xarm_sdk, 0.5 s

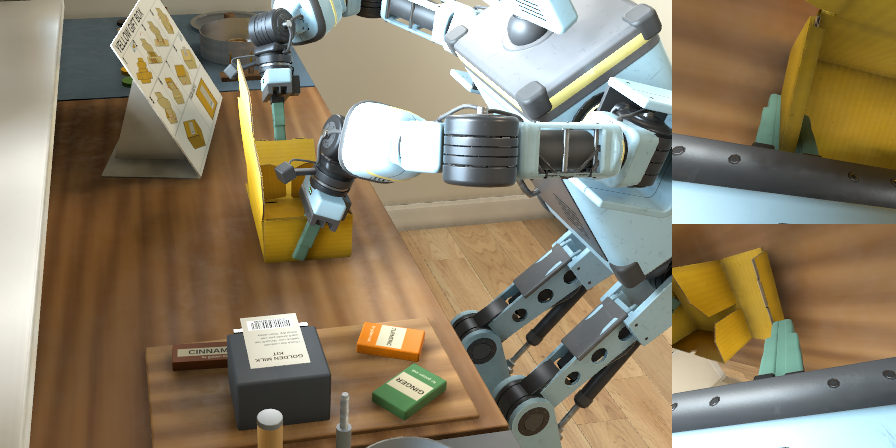R 507 -269 75, 4 50 -87, -8 -86 -50, 0. L 555 74 20, 37 -3 -93, -9 -100 0, 9. Base. Camera 898 1408 823, -25 -84 -48, -96 28 2
right.set_servo_cartesian([507.3, -269.4, 74.9, -150.2, 0.2, -5.5])
right.set_gripper_position(0)
left.set_servo_cartesian([555.1, 74.4, 19.7, 179.9, -21.7, -5.2])
left.set_gripper_position(71)
base.move(0.0, 0.0, 0.0)

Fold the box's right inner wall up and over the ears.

right.set_servo_cartesian([511.4, -244.1, 28.7, -148.0, 0.2, -5.4])
left.set_servo_cartesian([556.9, 75.1, 5.7, 179.8, -22.0, -5.2])
left.set_gripper_position(59)
